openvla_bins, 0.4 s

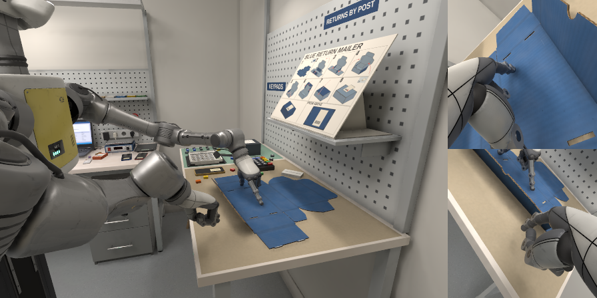R -63 222 614, 2 96 28, 78 -19 60, 0, tips 27 85 102, 31 119 131, 5 44 70, -11 40 64. L 104 176 900, 16 91 37, -45 -27 85, 104, tips 7 28 125, 27 -142 119, 6 -44 69, -11 -41 63. Base. Camera 425, -2 -96 -28

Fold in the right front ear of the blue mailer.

127 128 128 128 128 128 0 128 128 128 128 128 128 128 128 128 128 128 128 128 133 130 128 127 128 254 128 128 128 128 126 126 128 128 128 128 128 128 128 128 128
